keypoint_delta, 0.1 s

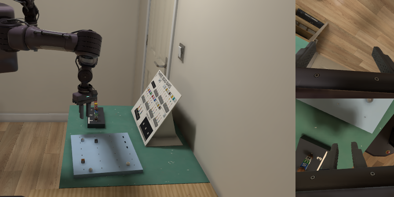R -252 658 1413, 0 100 0, -72 1 -69, 25. L -644 445 1842, 0 100 0, -61 0 79, 110. Base. Camera 764, 3 36 93, 100 -8 0

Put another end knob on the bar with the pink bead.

R505516446497500500498500500 L500500499500499501500500501 B500500500
